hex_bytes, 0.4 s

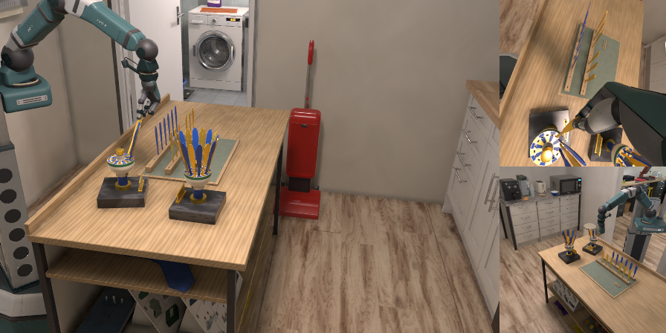R -368 614 1608, -37 80 -47, 51 60 62, 0, tips 15 39 125, 17 52 126, 6 45 63. Base. Camera 882, 1 45 90, 100 -3 0

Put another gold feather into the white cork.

7FF832842800800800FFF800800800800800800800800800800800800
